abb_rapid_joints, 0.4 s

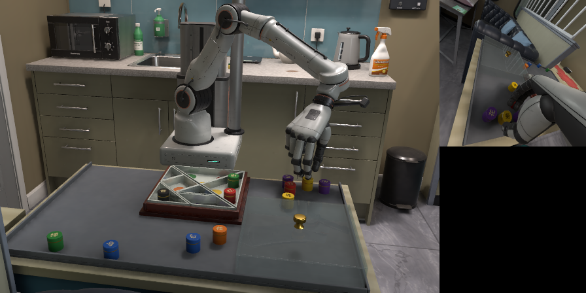R joints -62 25 92 -64 84 85, 454 447 855, 0 0 -100, 85 -53 0, 42, tips 22 35 177, 34 98 178, 9 98 178, -14 57 94, -30 55 85. Torso joints 373. Base. Camera 1637 336 1363, -93 -13 -36, -15 99 2
MoveAbsJ [-61.6,24.7,92.3,-63.8,84.3,85.5], vmax, fine, tool0;
g_MoveTo 42.0;
Set_thumb [21.6,34.9,176.7];
Set_index [33.6,98.2,178.0];
Set_middle [9.3,98.2,178.1];
Set_ring [-14.2,57.2,94.0];
Set_little [-30.0,55.2,84.9];
Set_torso [372.7];
Set_base [0.0,0.0,0.0];

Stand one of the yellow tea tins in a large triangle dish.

MoveAbsJ [-61.5,25.7,93.3,-63.5,82.2,87.6], vmax, fine, tool0;
g_MoveTo 37.8;
Set_thumb [21.6,37.9,176.7];
Set_index [33.6,95.2,178.0];
Set_middle [9.3,95.2,178.1];
Set_ring [-14.3,57.3,93.0];
Set_little [-29.5,55.1,85.0];
